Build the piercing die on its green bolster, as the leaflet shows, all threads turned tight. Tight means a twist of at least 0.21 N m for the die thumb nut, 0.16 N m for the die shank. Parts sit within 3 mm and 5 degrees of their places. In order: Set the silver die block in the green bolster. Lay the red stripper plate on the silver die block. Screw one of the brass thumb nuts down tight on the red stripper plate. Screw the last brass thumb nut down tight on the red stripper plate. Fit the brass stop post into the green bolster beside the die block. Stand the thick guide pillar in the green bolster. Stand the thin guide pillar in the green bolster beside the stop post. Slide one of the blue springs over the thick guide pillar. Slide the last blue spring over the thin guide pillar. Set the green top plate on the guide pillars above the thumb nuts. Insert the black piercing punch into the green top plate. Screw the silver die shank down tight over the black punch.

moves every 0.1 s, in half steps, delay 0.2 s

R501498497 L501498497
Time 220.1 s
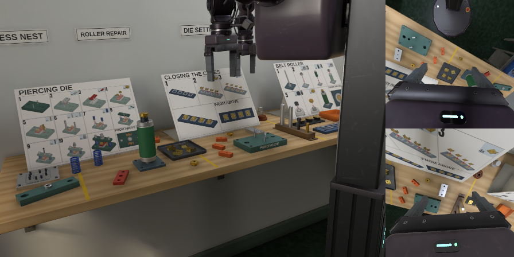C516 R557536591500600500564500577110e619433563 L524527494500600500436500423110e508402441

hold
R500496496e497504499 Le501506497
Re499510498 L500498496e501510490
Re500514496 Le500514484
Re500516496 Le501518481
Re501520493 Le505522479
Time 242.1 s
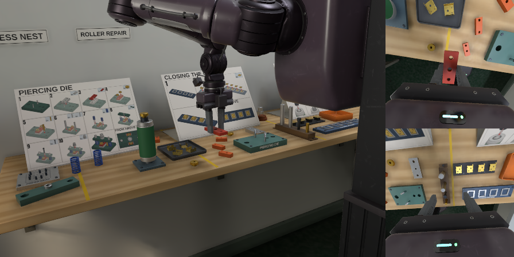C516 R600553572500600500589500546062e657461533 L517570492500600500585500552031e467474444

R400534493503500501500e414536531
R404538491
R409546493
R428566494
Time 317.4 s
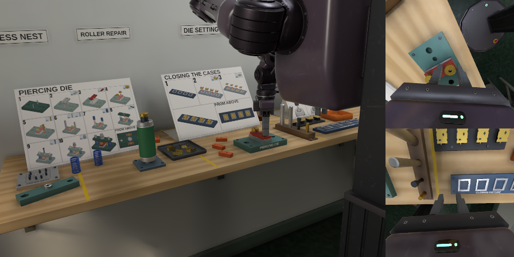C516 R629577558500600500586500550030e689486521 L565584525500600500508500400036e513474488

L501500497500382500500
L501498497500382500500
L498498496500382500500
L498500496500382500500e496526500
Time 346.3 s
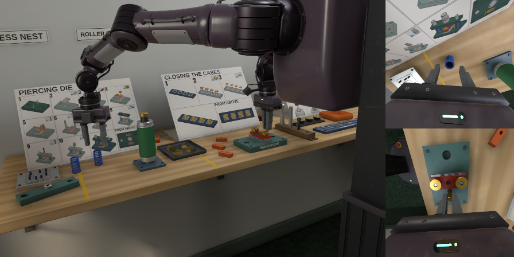C516 R569583535500600499455501589011e634480542 L414579500500600500600500494048e467488449

R502510499
R502508499
R502498499
hold
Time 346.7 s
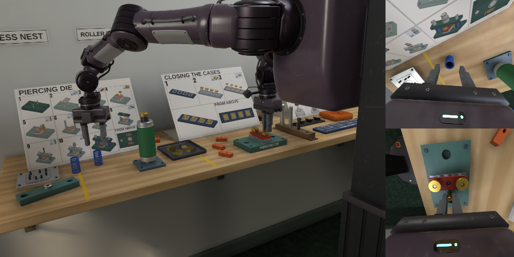C516 R569585535500600499455501589011e634481542 L414579500500600500600500494048e467488449

hold
hold
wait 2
R504498498501500502512
hold
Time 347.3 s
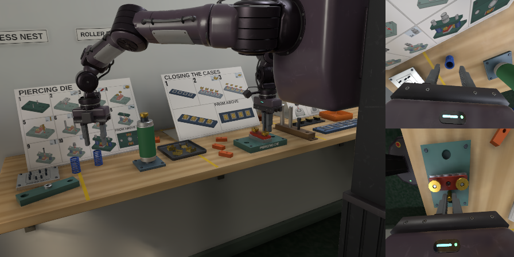C516 R569585535501600499455501589011e634481542 L414579500500600500600500494048e467488449

hold
R502500499
hold
R504490498
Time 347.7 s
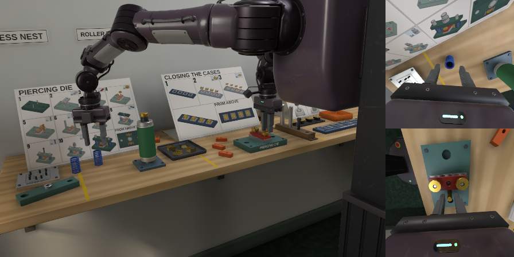C516 R569585535500600500455500589023e634481542 L414579500500600500600500494048e467488449

R504474500
R506450506500504500500
R512430514500508500514
R529434541500520500500
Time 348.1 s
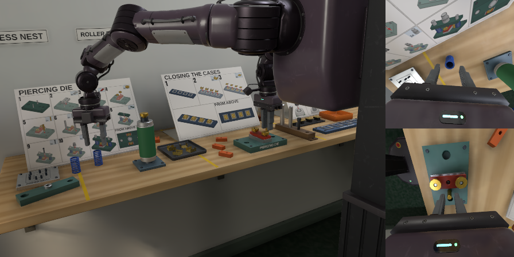C516 R569579535500600500456500590023e636478542 L414579500500600500600500494048e467488449

R547454570500532500500
R557472587500540500500e548490492
R559480591500542500500e539494492
R559480591500544500500e536502494
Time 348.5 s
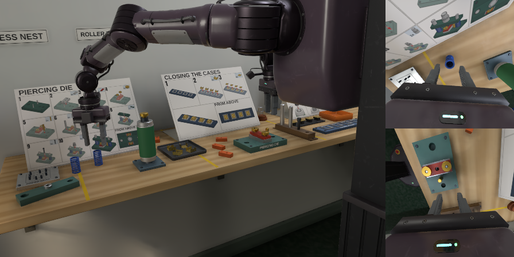C516 R577569549500600500476500597037e647474540 L414579500500600500600500494048e467488449

R558482589500544500500e525502495
R555484584502540499500
R551484577502536499500
R538488557500528500500
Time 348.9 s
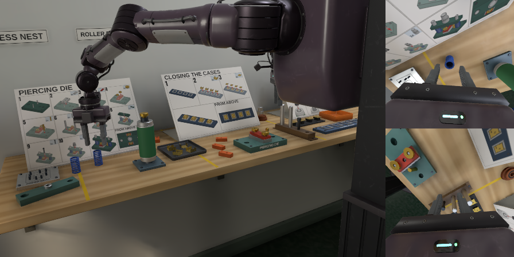C516 R589565569500600500509500600037e654474539 L414579500500600500600500494048e467488449

R525492534500516500500
R513496516503508501500
hold
R502498499
